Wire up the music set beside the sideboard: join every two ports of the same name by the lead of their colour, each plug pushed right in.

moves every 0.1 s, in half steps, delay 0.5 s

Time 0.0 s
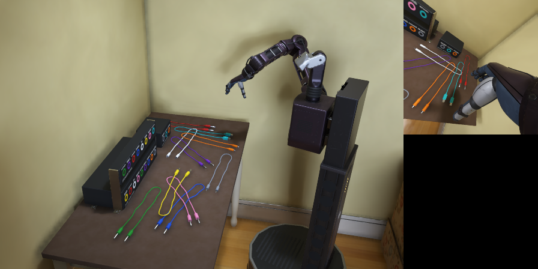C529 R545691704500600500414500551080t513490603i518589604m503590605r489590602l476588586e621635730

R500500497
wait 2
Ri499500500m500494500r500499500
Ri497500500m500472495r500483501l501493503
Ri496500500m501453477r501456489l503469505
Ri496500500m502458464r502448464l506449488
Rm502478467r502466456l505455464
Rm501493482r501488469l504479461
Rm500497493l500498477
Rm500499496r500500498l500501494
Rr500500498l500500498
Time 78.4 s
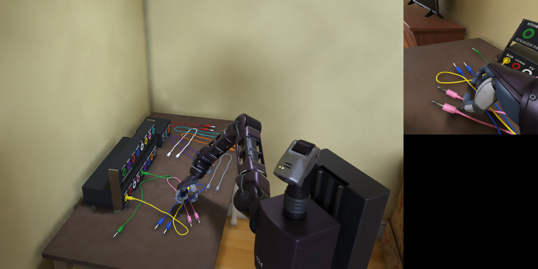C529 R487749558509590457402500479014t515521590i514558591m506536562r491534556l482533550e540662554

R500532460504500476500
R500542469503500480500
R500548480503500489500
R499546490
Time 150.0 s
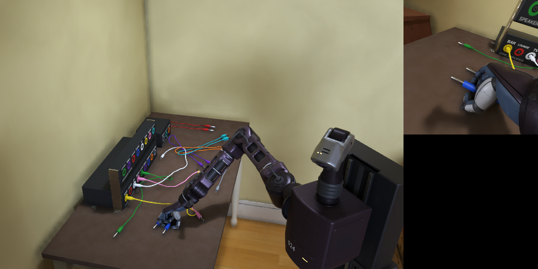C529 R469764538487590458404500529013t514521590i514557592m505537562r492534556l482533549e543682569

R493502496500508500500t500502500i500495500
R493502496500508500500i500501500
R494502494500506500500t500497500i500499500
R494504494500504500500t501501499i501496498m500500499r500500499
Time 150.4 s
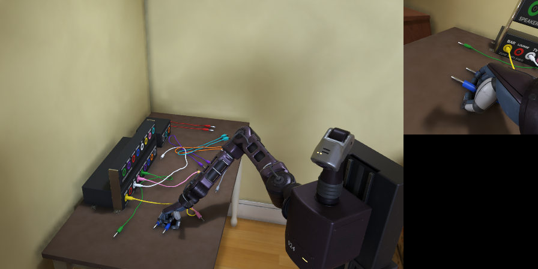C529 R469764538487590458404500529009t514524590i514555592m505536562r492534556l482533549e543683569

Rt501506497i502491496m500500497r500500497l501500498
R496502496500502500500t501509496i502490495
Rm500500497r500500497
R497490497t501507498i501494498m500500497l500500498
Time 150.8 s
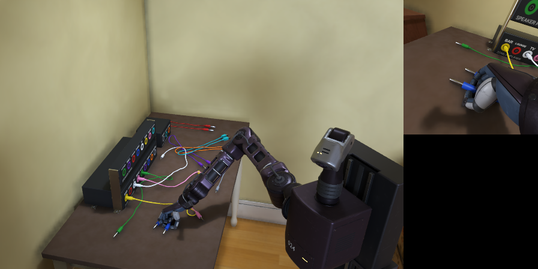C529 R468764538485590459406500534005t514526590i515552592m505536562r492534556l482533549e543683569

R500474497t500504499i500496499r500500498
R500460497t500503500i500497499m500500497r500500498l500500498
R500456497r500500498
R497466497m500500498r500500498l500501498
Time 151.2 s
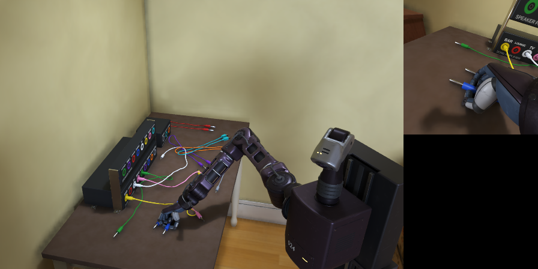C529 R468764538484590459407500536003t515527589i516548590m505536559r492534553l482533548e543684569

Rm500501499r500501498
hold
R499502496t501505498i501495498m500501499l500501499
hold
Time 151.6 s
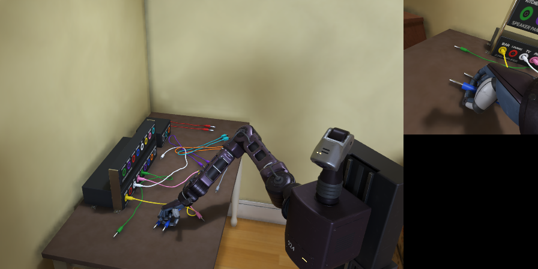C529 R468759538484590459407500536003t515527590i515549591m505536555r492533551l482534546e544681569

hold
Rr500501499
hold
R500502497
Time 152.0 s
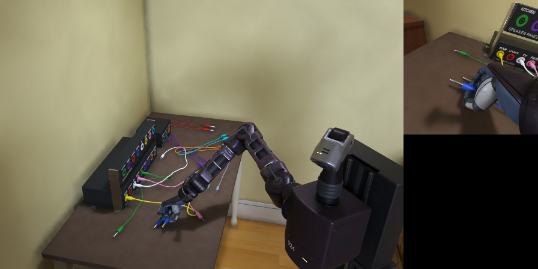C529 R468756538484590459407500536004t515526590i515549591m505537554r492534549l482535544e545678569

hold
hold
hold
hold
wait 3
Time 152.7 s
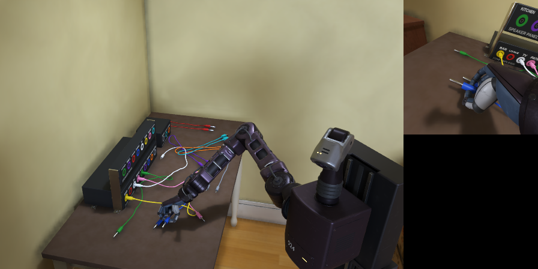C529 R468756538484590459407500536004t515527590i516549591m505538553r492535548l482535543e545678569

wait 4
R499484496501500499500
R499464496t501508497i501493497
R499454496t501510496i501491496r500501500
R499460496
R499476496i502491495r499501499
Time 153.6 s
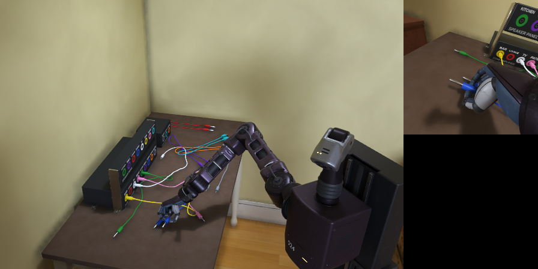C529 R468756538484590459407500536004t515527590i516549591m505538553r492535548l482535543e545678569

hold
hold
hold
hold
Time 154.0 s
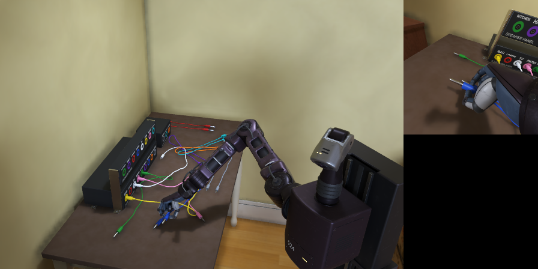C529 R468750538485590459407500536003t515527590i515548592m505538553r492535548l482535543e546674569

hold
hold
B504498493
B512493478
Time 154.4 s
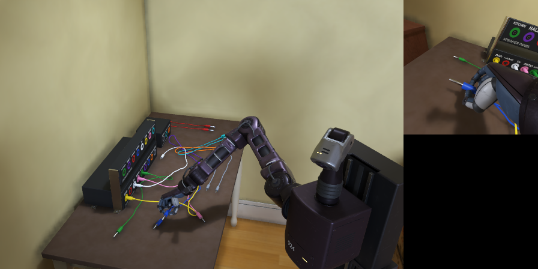C529 R468747538485590459407500536003t515527590i516548592m505538553r491536547l482535543e547672569

B523485459
B530480445
R493506499 B533477440
B532479442
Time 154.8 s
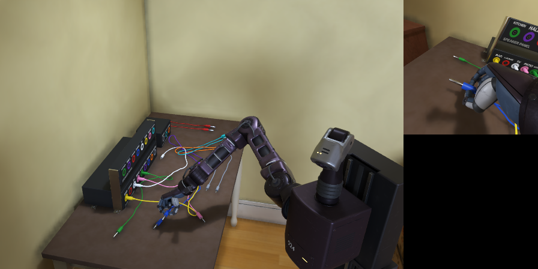C529 R468747538485590459407500536003t515527590i516548592m505538553r491536547l481535543e547672569

B527483452
B517489469
hold
hold
